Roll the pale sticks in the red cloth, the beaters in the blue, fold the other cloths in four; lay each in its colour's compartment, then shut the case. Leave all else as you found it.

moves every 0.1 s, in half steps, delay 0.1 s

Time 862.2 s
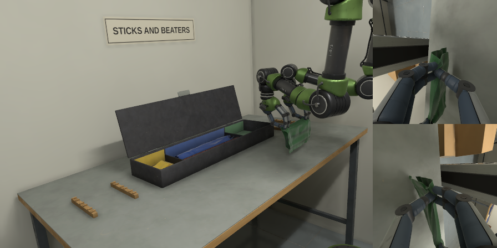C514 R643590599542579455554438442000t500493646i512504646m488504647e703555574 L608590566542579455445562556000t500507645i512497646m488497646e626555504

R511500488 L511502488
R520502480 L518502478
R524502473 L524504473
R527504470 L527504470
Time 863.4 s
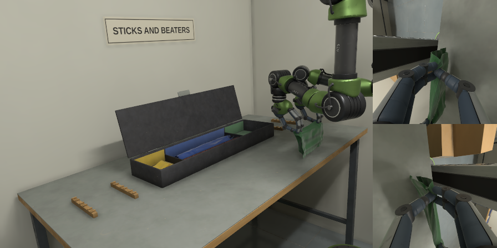C514 R653593589542579455554439442000t500493646i512504646m488504647e716555567 L618594555542579455445561557000t500507645i512497646m488497646e632555490

R489522512 L488522513
R488520516 L485520516
R485518519 L483518517
R482516522 L482516519
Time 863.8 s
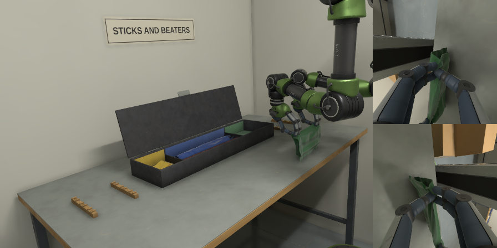C514 R651597591542579455554438443000t500493646i512504646m488504647e713555568 L615598558543579455445562556000t500507645i512497646m488497646e631555493

R479514521 L479512521
R476510527 L474510525
R474508528 L473510527
R474508528 L474508528
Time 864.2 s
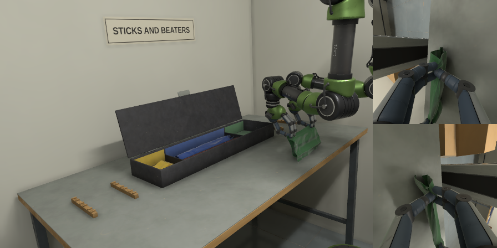C514 R647599595542579455554438443000t500493646i512504646m488504647e710555570 L612599562543579455445562556000t500507645i512497646m488497646e630555496

R474506528 L476508527
R476508527 L476506527
R476508527501500501500 L474508525501500501500
R476510527 L473508527
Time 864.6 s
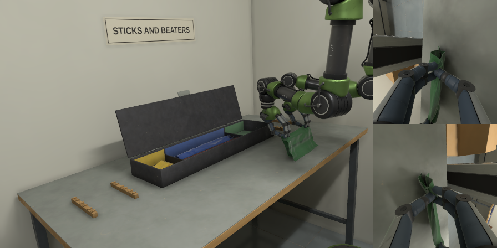C514 R642601600542579455554438443000t500493646i512504646m488504647e703555574 L607601567542579455445562556000t500507645i512497646m488497646e626555503

R476510527503500503500 L474512525503500503500
R476512527 L474512525
R477514526504500504500 L476514524504500504500
R477516526505500503500 L476516524504500504500
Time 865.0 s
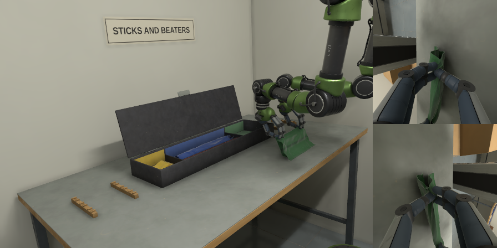C514 R638603605541580456555440442000t500493646i512504646m488504647e699554576 L602604572541580456444560557000t500507645i512497646m488497646e624554508

R479518524507500505500 L479518524505500506500
R479518524507500505500 L477520523505500506500
R480520523505500506500 L477518523505500506500
R479518524505500506500 L477518523505500506500
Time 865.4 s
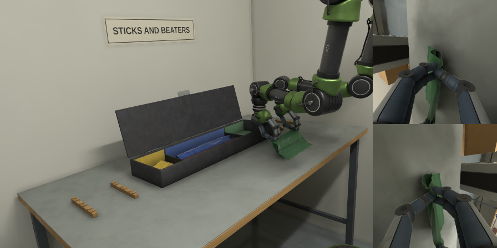C514 R634607610539582459556443440000t500493646i512504646m488504647e696554578 L598607576539582458443557559000t500507645i512497646m488497646e623554511

R479518524505500506500 L479520521507500505500
R480518520508500506500 L480520520508500506500
R482518519508500506500 L480518520509500508500
R483518517509500508500 L482518519508500509500
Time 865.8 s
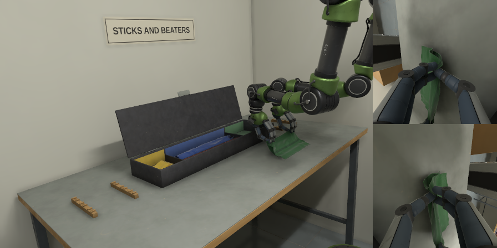C514 R630610614536585462558447438000t500493645i512504646m488504647e694553580 L594611580536585462441553561000t500507645i512497646m488497646e621553513

R483518517509500510500 L485516516509500510500
R488518516511500509500 L486516515509500510500
R488518516511500509500 L488516513511500509500
R488516513512500511500 L488518513511500509500
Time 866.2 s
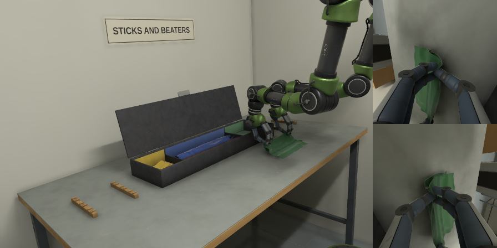C514 R627614617532589466560454435000t500493645i512504646m488504647e694553580 L591614584532589466438546564000t500507645i512497646m488497646e622553513

R488516513511500512500 L487518512511500509500
R488516513511500512500 L485518513512500511500
R488516513511500509500 L488516513512500511500
R489514512509500508500 L489514512509500510500
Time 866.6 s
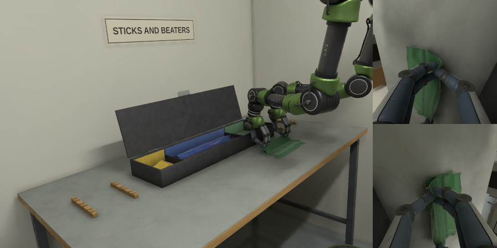C514 R625616619527592471563461433000t500493645i512504646m488504647e695554579 L589617586527592471436539566000t500507645i512497646m488497646e622553512

R494512508508500506500 L491510508507500507500
L496506504
hold
R500500500
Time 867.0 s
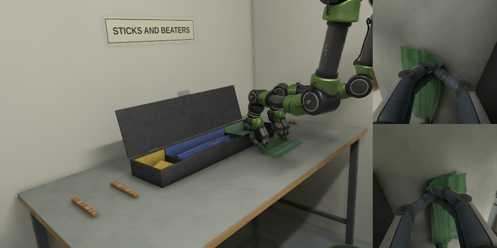C514 R623618621524594475564466431000t500493645i512504646m488504647e696554578 L588619588524594475435534567000t500506645i512497646m488497646e622553511

hold
hold
R503492497503500503500 L502492496503500503500
R506484495505500506500 L503484495505500506500
R509474492509500508500 L506474492509500508500
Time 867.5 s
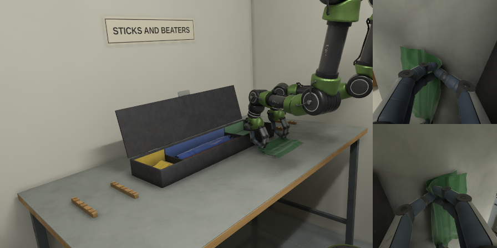C514 R623618621523594476565467431000t500493645i512504646m488504647e696554578 L588618588523594476434533568000t500506645i512497646m488497646e622554511

R509466492512500511500 L509466489512500511500
R510462491513500512500 L509462489513500512500
R509460489513500512500 L509460489512500513500
R509460489513500512500 L509460489513500512500
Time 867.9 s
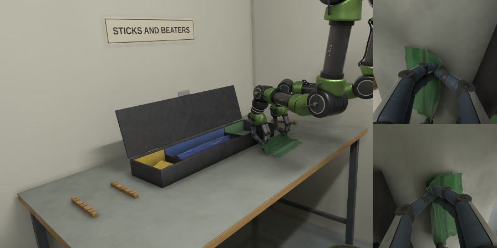C514 R625612619516597483567477429000t500494645i512504646m488504647e703555574 L589612586516597483432523570000t500506645i512497646m488497646e626555504

R509460489513500512500 L509460489513500512500
R509460492513500512500 L509462489513500512500
R509460492515500514500 L508460491515500514500
R506458495515500514500 L505458493516500515500
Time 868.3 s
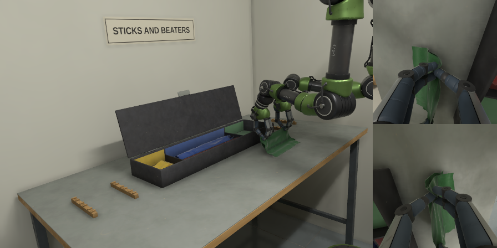C514 R626605618509599491568488428000t500494645i512504646m488504647e709555570 L590605585508599491431512571000t500506645i512497646m488497646e629555497

R506460495516500515500 L503458495516500515500
R503460497517500517500 L501458499517500517500
R500460500517500517500 L500460500517500517500
R499460501519500518500 L499460501519500518500
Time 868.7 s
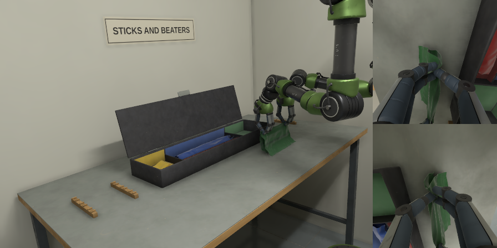C514 R626598618499600501568502427000t500494645i512504646m488504647e715555567 L590598585499600502431498572000t500506644i512497646m488497646e632555491

R497460503519500518500 L499462501519500518500
R497462503522500518500 L496464504520498520500
R494466508523500520500 L493466507521500521500
R489474512523500520500 L488474513523500520500
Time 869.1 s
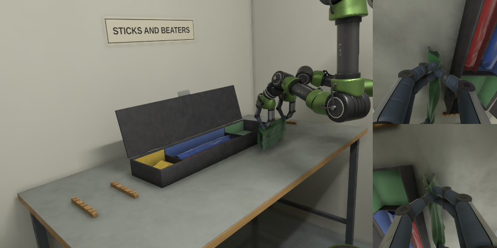C514 R625592619490599511568515428000t500494645i512504646m488504647e719555566 L589593586489599512431484571000t500506644i512497646m488497646e633555486

R483484517523500523500 L483484517523500520500
R482492522521500521500 L480494520523500520500
R480498523521500521500 L480498520521500521500
R480500523522500518500 L480500520521500521500
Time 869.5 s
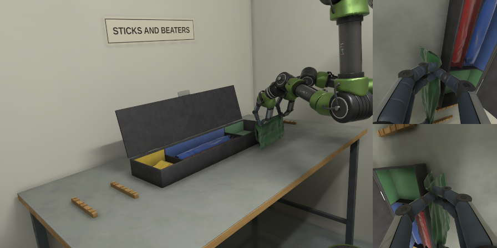C514 R621590622477594524565533431000t500494645i512504646m488504647e724554564 L586590589478594524434467568000t500506644i512497646m488497646e634555482

R482500522522500518500 L480500520520500520500
R483500517517500517500 L483500517517500517500
R488500513515500514500 L488500513513500512500
L493498507
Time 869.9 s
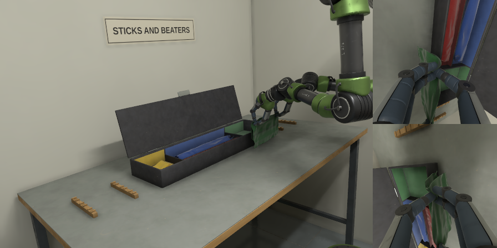C514 R618590627467588535560548436000t500494645i512504646m488504647e726554563 L582590593467588535439452563000t500506644i512497646m488497646e634554480

R499498501504500504500
R501498499 L499498499
hold
hold
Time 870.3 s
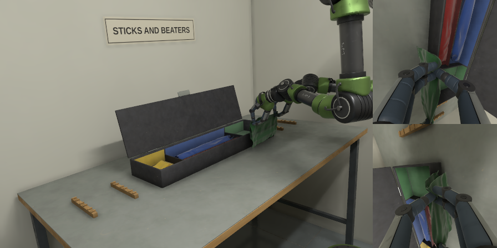C514 R617590627466587537559550437000t500494645i512504646m488504647e727554563 L581590594466587536439450562000t500506644i512497646m488497646e634554480

hold
hold
hold
hold
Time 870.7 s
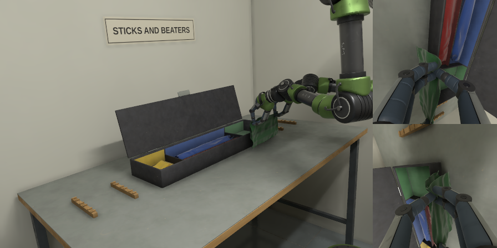C514 R617590627466587537559550437000t500494645i512504646m488504647e727554563 L581590594466587536439450562000t500506644i512497646m488497646e634554480

L501498499501500501500
hold
hold
hold
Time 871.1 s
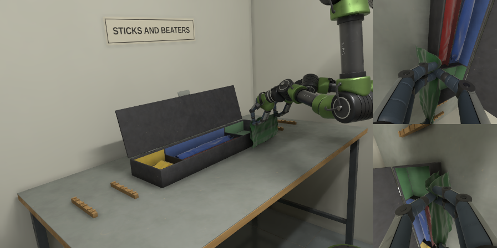C514 R617590627466587537559550437000t500494645i512504646m488504647e727554563 L581590594466586537440450562000t500506644i512497646m488497646e634554479

hold
hold
hold
hold
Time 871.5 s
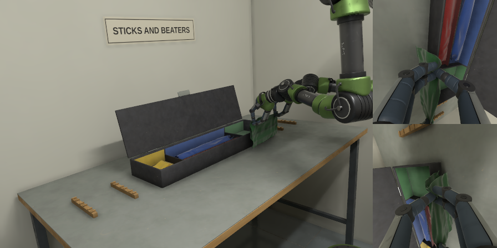C514 R617590627466587537559550437000t500494645i512504646m488504647e727554563 L581590594466586537440450562000t500506644i512497646m488497646e634554479

R500504500 L501504499
R500508500 L500510500
R500516500 L500518500
R501522501 L497522500
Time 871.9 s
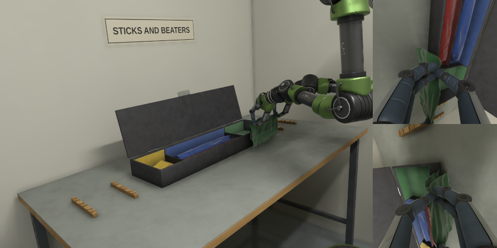C514 R617591627466587536559550437000t500494645i512504646m488504647e726554563 L581591594466586537440450562000t500506644i512497646m488497646e634554479

R503526500 L500526497
R503528497 L502526496
R509526489 L509526489
R515522484 L515522484
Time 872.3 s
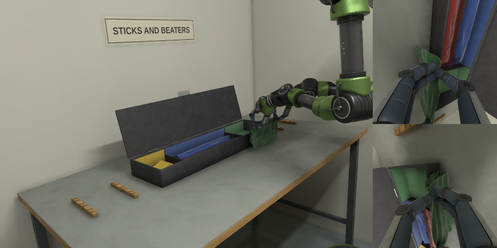C514 R617595627466587537559550437000t500494645i512504646m488504647e726554563 L581595594466586537440450562000t500506644i512497646m488497646e634554480

R520518480 L518520478
R523518477 L521518476
R523518477 L523518474
R524520476 L524518476
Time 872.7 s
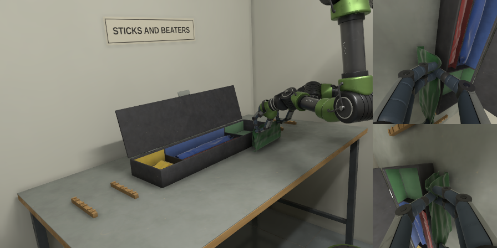C514 R620599624466587537559550437000t500494645i512504646m488504647e731553562 L585599590466586537440450562000t500506644i512497646m488497646e635554475

R524518476 L523518474
R524518473 L524520473
R526518475 L524520473
R526518472 L526520472
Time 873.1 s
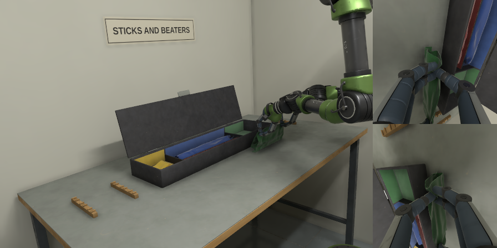C514 R624602620466587537559550437000t500494645i512504646m488504647e734552562 L588602587466586537440450562000t500506644i512497646m488497646e635553472

R526518475 L524518473
R524520473 L524518473
R523518474 L523518474
R524518476 L523518474
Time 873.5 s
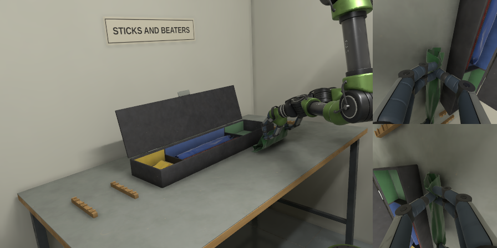C514 R628605616466586537559550437000t500494645i512504646m488504647e739551562 L593606582466586537440450562000t500506644i512497646m488497646e634552467

R523518477 L521518476499500499500
R521518479499500499500 L520518477
R521518479 L520518480
R520518480 L520518480
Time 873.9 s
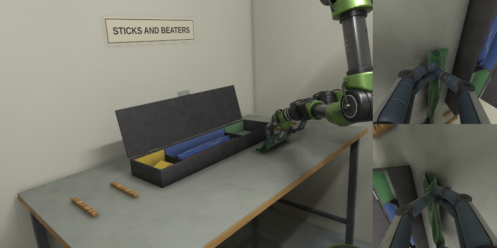C514 R632609611466587536559550437000t500494645i512504646m488504647e744549563 L597609578466587537439450562000t500506644i512497646m488497646e633550463

R518518481 L517518480499500499500
R518518481499500499500 L515518481
R517516483 L517516483
R517516483499500499500 L517516483499500499500
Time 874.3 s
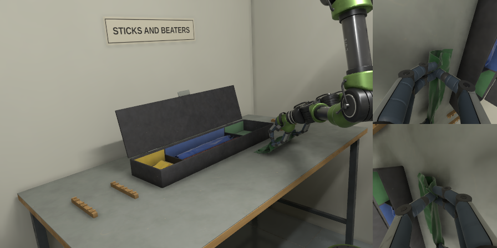C514 R635612608467587536560549436000t500494645i512504646m488504647e746549564 L599612575467587536439451562000t500506644i512497646m488497646e632549461

R517516483499500499500 L517516483
R517516483 L515518481
R517516483499500499500 L515518481499500499500
R517516483 L515516481
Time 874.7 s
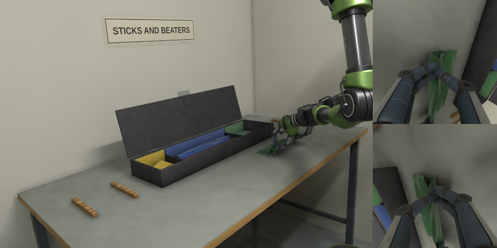C514 R638615605467588535560548436000t500494645i512504646m488504647e748548565 L602615572467588536439452563000t500506644i512497646m488497646e630549459

R514514485499500499500 L514514485
R512512489 L511510488497500500500
hold
L503502497
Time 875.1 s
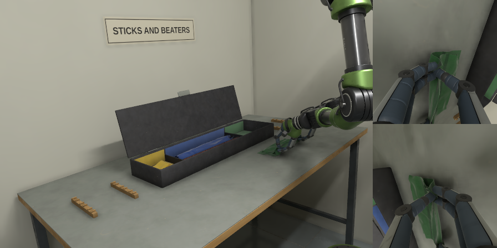C514 R640617603468588535560547436000t500494645i512504646m488504647e749547567 L604617570468588535439452563000t500506644i512497646m488497646e628548458

hold
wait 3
R501500499499500499500t500525485i500482490m500480489 L500500497499498499500t500477486i500518490m500518490
R503500497t500509493i500496496m500494495 L502500496t500492494i500504496m500504496
R505500493495500497500t500491499i500511500m500511499 L503500495496500496500t500509500i500488500m500488500
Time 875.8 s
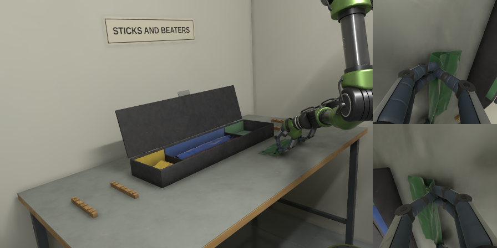C514 R640617603468588534561547436000t500494645i512504646m488504647e749547567 L604618570468588534438453563000t500506644i512496646m488497646e628548458

R506500492493500495500t500484501i500517501m500515500 L507500493495500494500t500516501i500484500m500483500
R506500492492500494500t500482502i500518501m500518501 L507500493493500493500t500518502i500482501m500482501
R507500493493500493500t500489502i500511501m500511501 L509500492493500493500t500511502i500489501m500489501
R507500493493500493500t500496500i500504500m500505500 L506500492492500494500t500504501i500496501m500496501
